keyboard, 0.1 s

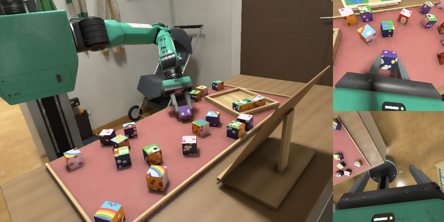R -500 55 373, 0 100 0, -89 0 -46, 110. L 26 337 764, 16 68 -71, -98 1 -21, 40. Base. Camera 385, -4 41 91, 99 11 0

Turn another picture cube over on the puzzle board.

L> a2 f5 w4 x1
